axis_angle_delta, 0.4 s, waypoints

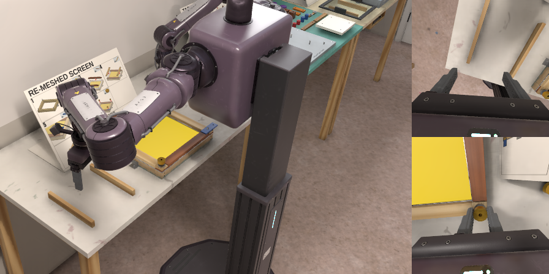R 434 -156 72, 0 0 -100, 100 0 0, 25. L 268 388 166, 0 0 -100, 26 -97 0, 90. Base. Camera -576 1069 1131, 44 -66 -61, -80 -59 7

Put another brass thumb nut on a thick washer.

right position: -0.1 0.0 -0.5; rotation: 0.00 0.00 -1.00 16.7; gripper: 0.0
